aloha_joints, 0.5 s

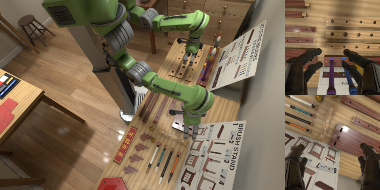R joints 39 -25 96 45 113 156 -16, 383 -446 178, 0 0 -100, 0 100 0, 126, tips 18 -74 147, 18 74 147, -18 74 147, -18 -74 147. L joints -35 -15 93 34 59 -147 -19, 428 -46 170, 0 1 -100, 39 92 1, 50, tips 18 33 146, 18 -33 146, -18 -32 147, -18 32 146. Torso joints 709. Base. Camera 279 -664 866, -16 47 -87, 99 7 -15
[-0.615, -0.265, 1.631, 0.592, 1.033, -2.570, -0.324, 0.40, 0.018, 0.033, 0.146, 0.018, -0.033, 0.146, -0.018, -0.032, 0.147, -0.018, 0.032, 0.146, 0.688, -0.438, 1.682, 0.777, 1.971, 2.724, -0.287, 1.00, 0.018, -0.074, 0.147, 0.018, 0.074, 0.147, -0.018, 0.074, 0.147, -0.018, -0.074, 0.147, 0.709, 0.000, 0.000, 0.000]

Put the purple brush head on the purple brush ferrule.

done
